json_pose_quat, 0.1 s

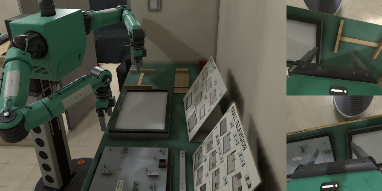R 451 -252 148, 0 1 -100, -24 97 1, 110. L 375 344 151, 0 0 -100, -24 97 0, 110. Base. Camera 1009 -1196 814, -33 83 -46, 94 35 -5
{"right": {"position": [0.451, -0.252, 0.148], "rotation": [0.002, -0.120, 0.993, 0.006], "gripper": 0.110}, "left": {"position": [0.375, 0.344, 0.151], "rotation": [0.000, -0.120, 0.993, -0.002], "gripper": 0.110}, "base": [0.000, 0.000, 0.000]}

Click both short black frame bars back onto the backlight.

{"done": true}
